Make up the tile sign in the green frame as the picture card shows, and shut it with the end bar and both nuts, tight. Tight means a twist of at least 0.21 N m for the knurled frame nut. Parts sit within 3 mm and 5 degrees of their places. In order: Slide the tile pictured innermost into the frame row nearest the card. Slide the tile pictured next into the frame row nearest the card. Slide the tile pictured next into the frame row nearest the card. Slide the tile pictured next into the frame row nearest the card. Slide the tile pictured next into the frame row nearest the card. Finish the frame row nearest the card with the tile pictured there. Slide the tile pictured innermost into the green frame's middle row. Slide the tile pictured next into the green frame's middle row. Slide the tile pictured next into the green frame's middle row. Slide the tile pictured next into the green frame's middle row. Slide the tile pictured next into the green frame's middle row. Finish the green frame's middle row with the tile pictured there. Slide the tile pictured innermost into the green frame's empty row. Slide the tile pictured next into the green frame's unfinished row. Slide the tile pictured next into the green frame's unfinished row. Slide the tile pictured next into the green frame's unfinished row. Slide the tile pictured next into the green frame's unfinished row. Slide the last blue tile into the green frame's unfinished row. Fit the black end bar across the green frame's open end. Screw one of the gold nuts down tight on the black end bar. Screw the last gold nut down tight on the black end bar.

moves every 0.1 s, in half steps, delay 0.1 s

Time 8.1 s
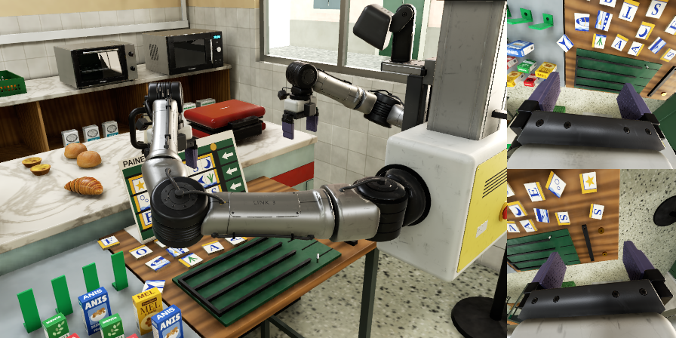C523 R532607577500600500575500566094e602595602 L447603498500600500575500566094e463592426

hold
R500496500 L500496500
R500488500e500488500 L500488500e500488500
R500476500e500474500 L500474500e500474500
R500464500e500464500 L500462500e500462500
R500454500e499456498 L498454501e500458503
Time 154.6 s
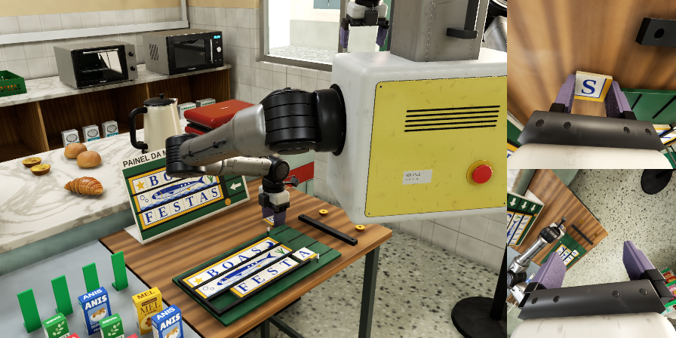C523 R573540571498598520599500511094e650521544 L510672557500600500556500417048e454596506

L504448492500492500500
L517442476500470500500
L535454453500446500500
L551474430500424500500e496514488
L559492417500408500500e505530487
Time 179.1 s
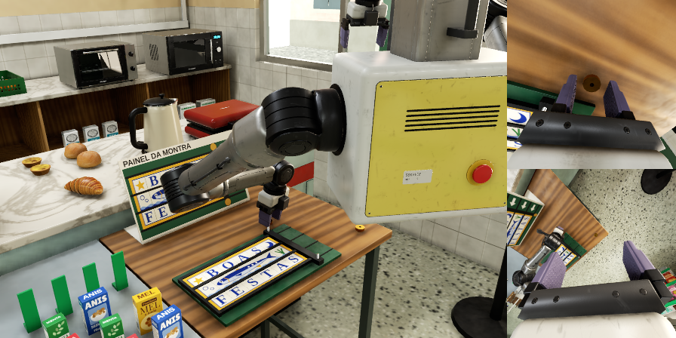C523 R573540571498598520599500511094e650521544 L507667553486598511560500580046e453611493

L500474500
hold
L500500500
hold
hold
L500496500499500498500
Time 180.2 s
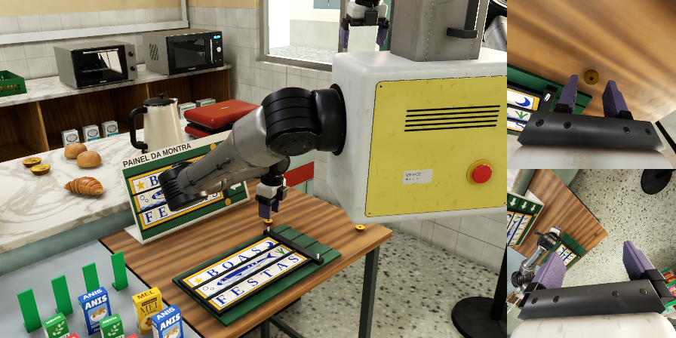C523 R573540571498598520599500511094e650521544 L506664554494600503547500588042e453611493

L497514502494480487500
L498512501498490494500
L498508501499496498500
L501504502
hold
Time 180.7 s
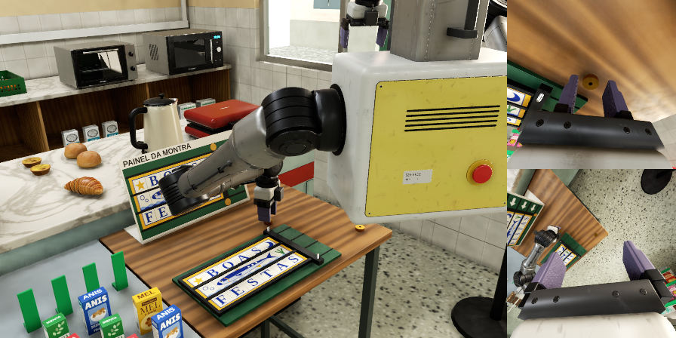C523 R573540571498598520599500511094e650521544 L505666554500600499538501593042e454613492

hold
hold
L503504498
L507510495
L507514495
L502516499
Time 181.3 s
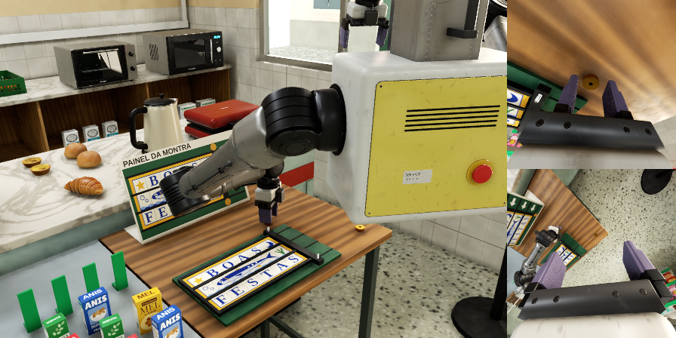C523 R573540571498598520599500511094e650521544 L507669553500600500538500593042e454613491

L500518500
L500516500500500500475
L500512500
L500506500
hold
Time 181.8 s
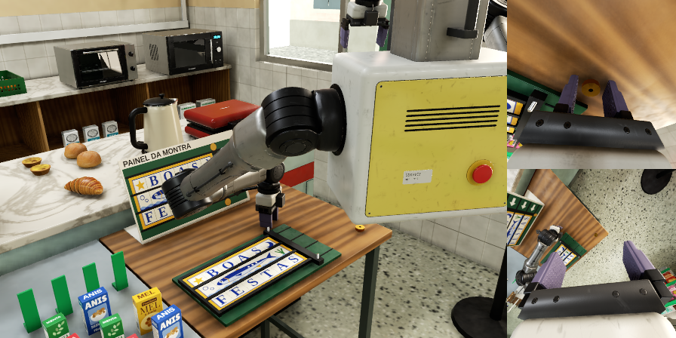C523 R573540571498598520599500511094e650521544 L506672554500600500538500593035e455615491

hold
hold
hold
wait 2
L499472498500498500500e488486504
L500444493500492500500e480478502
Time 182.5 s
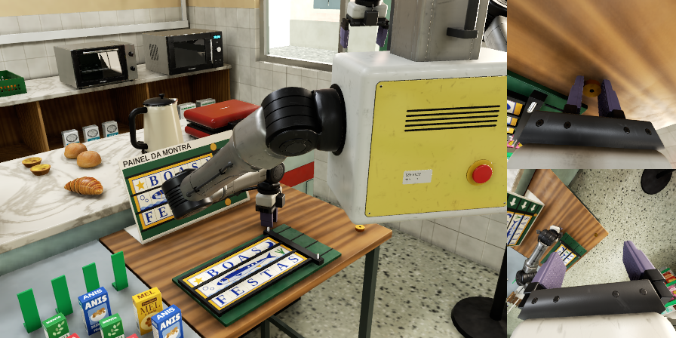C523 R573540571498598520599500511094e650521544 L507671553500600499538501593026e454614491

L497430475500476500500
L498436455500458500500
L497456436500442500500
L497478429500434500500
L497494436499440498500
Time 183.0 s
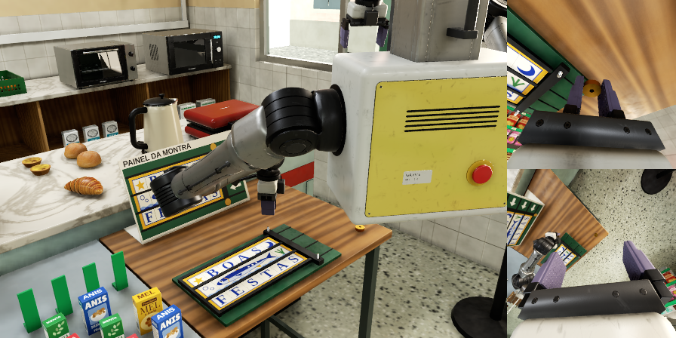C523 R573539571498598520599500511094e650521544 L506656543500600501504499600026e448612483

L498504448497452500500
L499506467498468501500
L498504484500484500500
L498502494500494500500
hold
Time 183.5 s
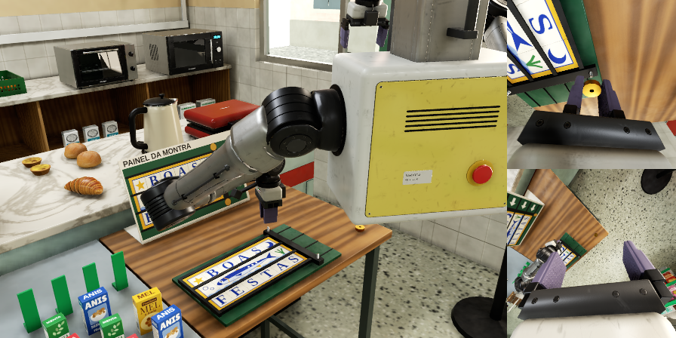C523 R573540571498598520599500511094e650521544 L505657533500600500472500596026e446614477

hold
hold
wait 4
L500510500
L500520500e500500500
L502522499
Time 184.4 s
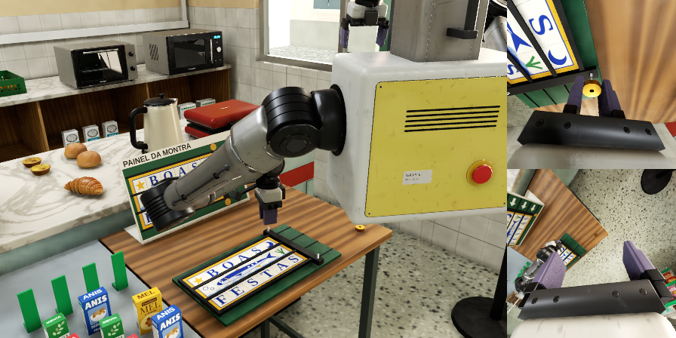C523 R573540571498598520599500511094e650521544 L505659533500600500472500596026e446614477

L500518500
L500514500
L500510500
L500508500
L500508500
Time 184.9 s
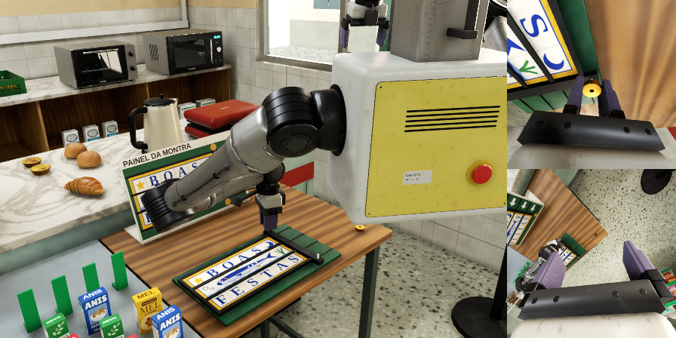C523 R573539571498598520599500511094e650521544 L505662533500600500472500596026e446615476

hold
hold
hold
L500504500
L500508500
L500508500500510500500
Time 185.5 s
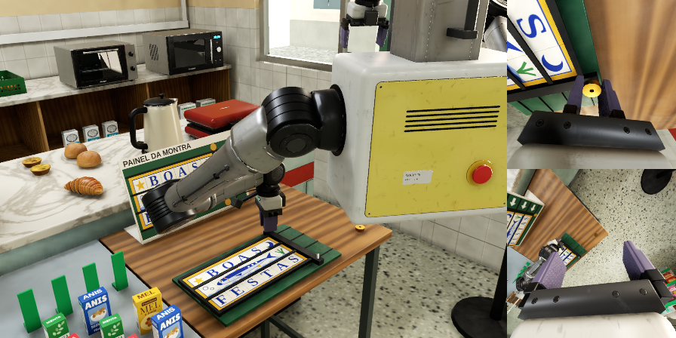C523 R573540571498598520599500511094e650521544 L505664533500600500471500596026e447616476

L500504500500528500500
L499504498500564500500
L499504498500598500500
L499504498500614500500
L499504498500616500500e484468519
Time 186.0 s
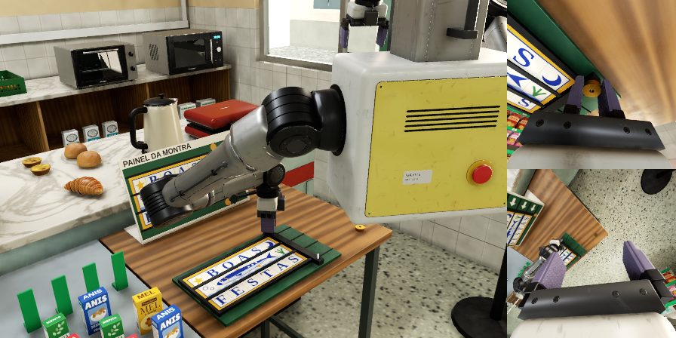C523 R573540571498598520599500511094e650521544 L505664533500600500535500594025e445611479

L499502498499616498500
L499502498499616498500
L499502498500616500500
L497502500500616500500
L497502500500616500500e491470519
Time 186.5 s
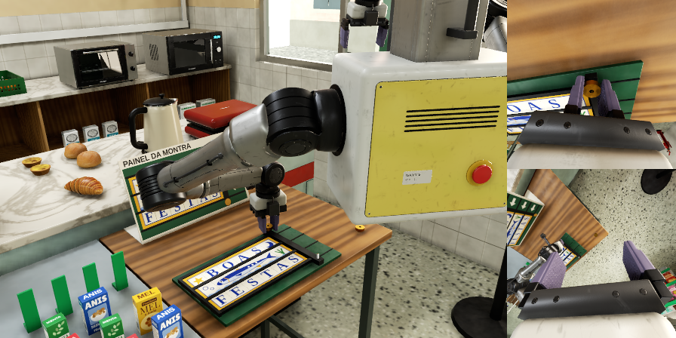C523 R573540571498598520599500511094e650521544 L505664532500600500599500515025e442604483

L497502500500616500500
L497502500500616500500
L497502500500616500500
L498502501500616500500
L498502501500616500500
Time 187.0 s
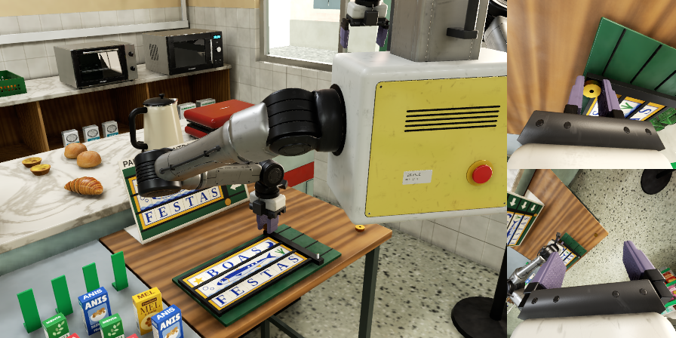C523 R573540571498598520599500511094e650521544 L505664533500600500560500420025e440598487

L498502501500616500500e497472520
L498502501500616500500
L498502501500614500500
L498502501500614500500
L500502500500616500500
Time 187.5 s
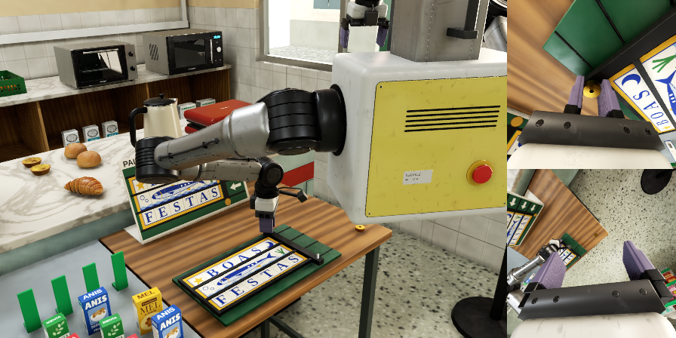C523 R574540571498598520599500511094e650521544 L505664533500600500460500408025e439592491

L500502500500616500500
L500502500500616500500
L500502500500616500500
L500502500498616501500e505476521
L500502500500616500500
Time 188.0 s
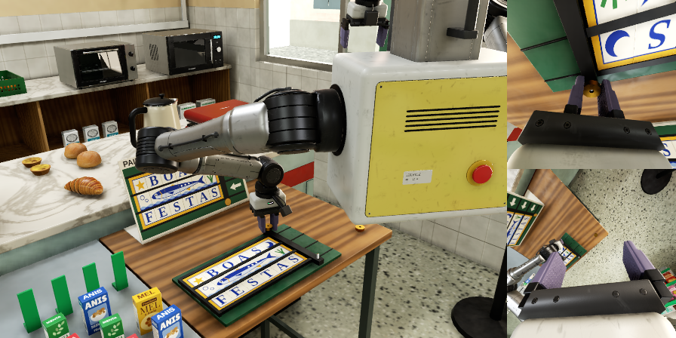C523 R573539571498598520599500511094e650521544 L505664533500600500400500502025e440586496

L500502500500616500500
L500502500500608500500
L499502498500568500500
L499502498500526500500
hold
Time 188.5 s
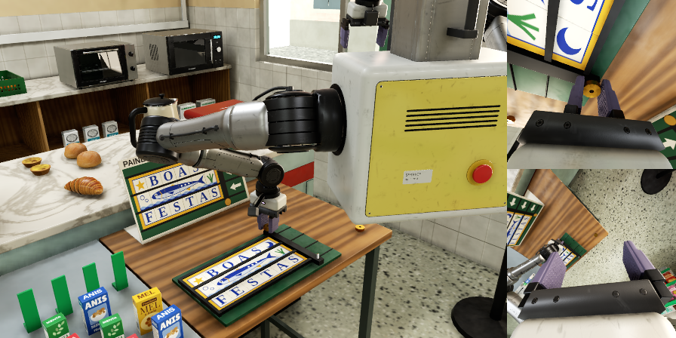C523 R574539571498598520599500511094e650521544 L505665533500600500420500560025e440582498

hold
L499502498500490500514
L498502497500476500509
L498502497498440501500
L499502498500402500500
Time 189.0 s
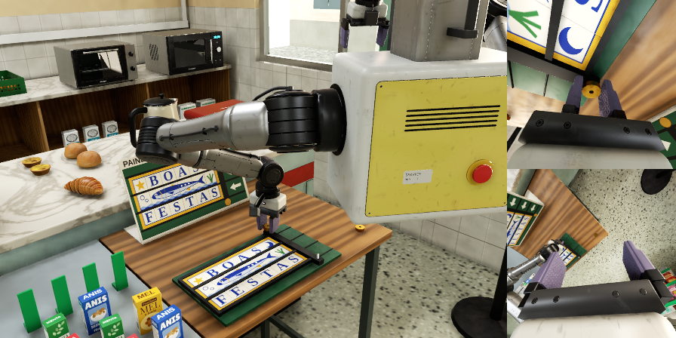C523 R573540571498598520599500511094e650521544 L505665533500600500409500542036e440584497

L501500502500384500500e496516488
L503500500500382500500
L501500502501382502500
L499500498501380502500
L499500498500380500500
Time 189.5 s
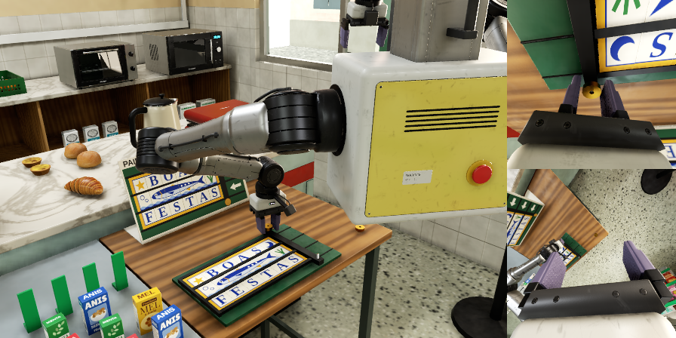C523 R573539571498598520599500511094e650521544 L505665533500600500420500440034e440589494

L500500500500382500500
L500500500500382500500
L502500499500382500500e501518487
L500502500500382500500
L501500502500382500500
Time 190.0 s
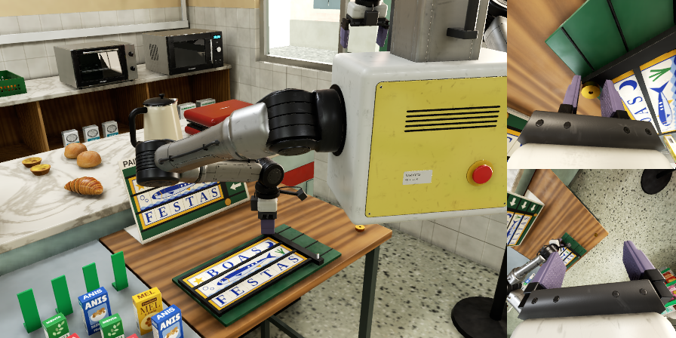C523 R573539571498598520599500511094e650521544 L505665533500600500527500404034e440595489

L500500500500382500500
L500500500500380500500
L500502500498380501500
L500500500498382501500e506520488
L502500499501382502500
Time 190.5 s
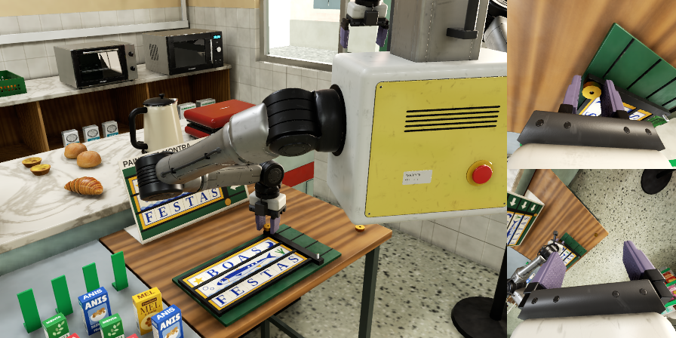C523 R573539571498598520599500511094e650521544 L505665533500600500598500480034e441602485

L500500500501382502500
L500502500500382500500
L501500502500382500500e507522485
L500500500500382500500
L500500500501382502500
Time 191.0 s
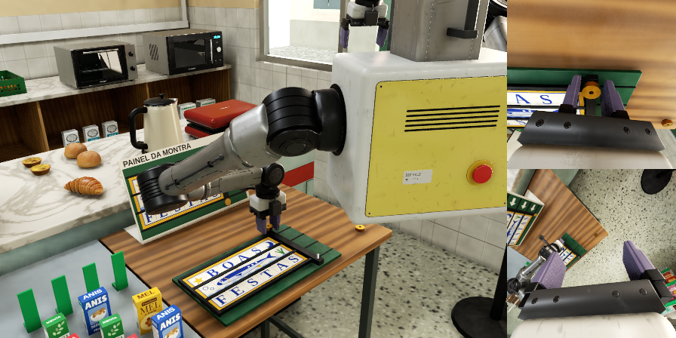C523 R573539571498598520599500511094e650521544 L505665533500600500571500571034e443608481

L502500499500382500500
L502500499500382500500e513528484
L500500500500380500500
L500500500501390502483
L500502500500438500500
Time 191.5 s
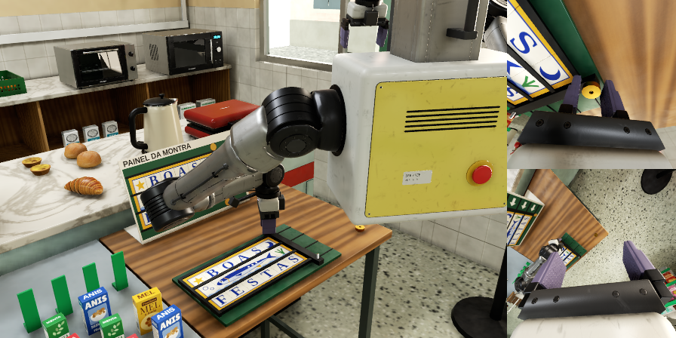C523 R573539571498598520599500511094e650521544 L505665533500600500472500596034e447616475

L500502500500496500500
L498500501500556500500
L500500500500598500500e485470520
L500500500500616500500
L500500500500618500500
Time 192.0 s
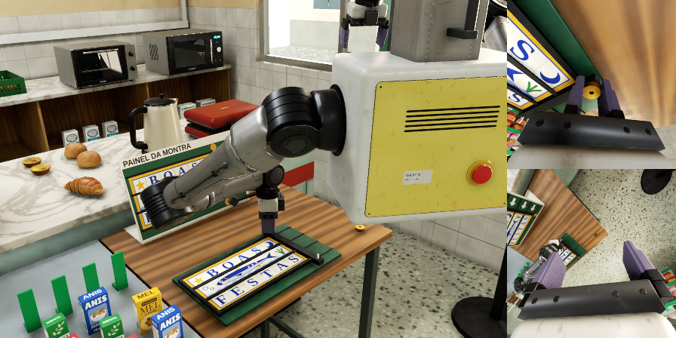C523 R573539571498598520599500511094e650521544 L505665533500600500523500597025e445612478

L500500500500618500500
L500500500500618500500e488468521
L500500500500618500500
L500500500500618500490
L500500500500618500500
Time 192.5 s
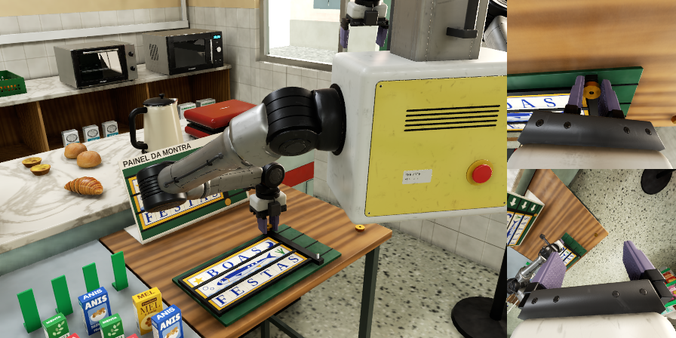C523 R573540571498598520599500511094e650521544 L505665533500600500599500514025e442605483

L500500500499620498500
L501500502499620498500
L501500502500618500500e494474519
L501500502500618500500
L500500500499618498500
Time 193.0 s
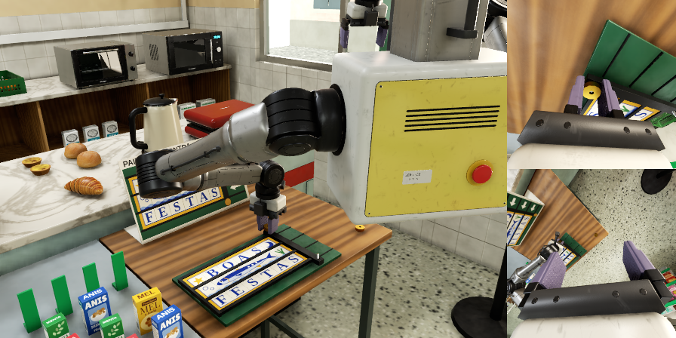C523 R573540571498598520599500511094e650521544 L505665533500600500566500425025e440598487

L500500500499618498500
L500500500500618500500
L502500499500620500500e499474520
L502500499500620500500
L502500499500618500500
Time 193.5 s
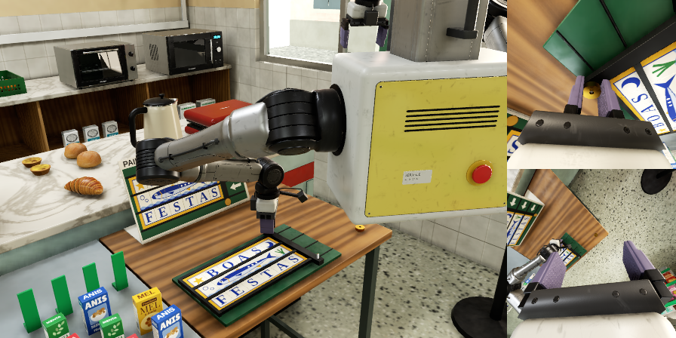C523 R573539571498598520599500511094e650521544 L505665533500600500454500411025e440592492

L502500499500618500500
L502500499500618500500
L502500499499618498500
L502500499498620501500e502474520
L499500498500620500500
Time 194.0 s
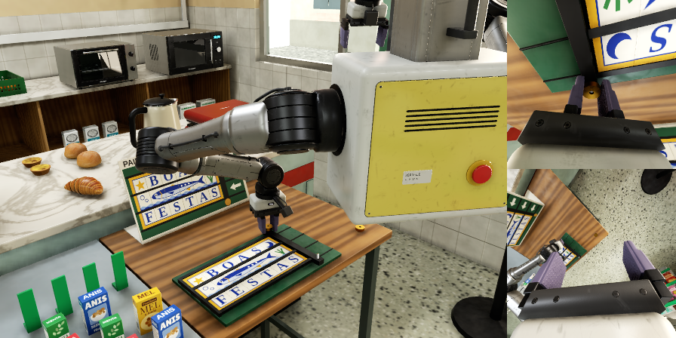C523 R573540571498598520599500511094e650521544 L505665533500600500401500489025e440586496

L499500498500618500500
L499500498500610500500
L499500498500570500500
L499500498498526501500
hold
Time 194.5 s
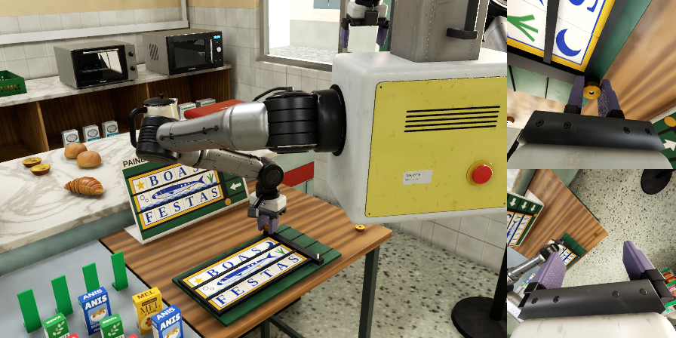C523 R573539571498598520599500511094e650521544 L505665533500600500420500560025e440582499

L499500498500500500500
hold
L499500498500498500514
L499500498500492500509
L499500498500478500500
L499500498500440500500
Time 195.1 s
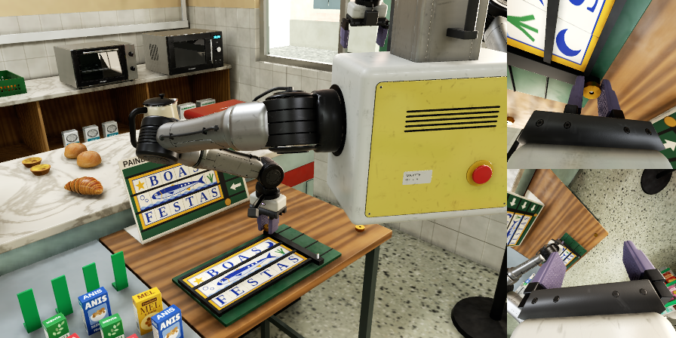C523 R573539571498598520599500511094e650521544 L505665533500600500416500554030e440583498

L500498500500404500500
L500500500500386500500e499518488
L500500500500382500500
L501500502500380500500
L500500500500382500500
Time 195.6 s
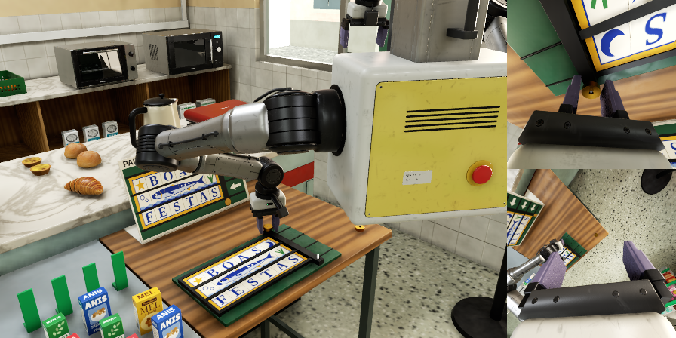C523 R573539571498598520599500511094e650521544 L505665533500600500409500459034e440588494

L500500500500382500500
L500500500498382501500
L500502500498380501500
L500502500501382502500e502518489
L500500500501382502500
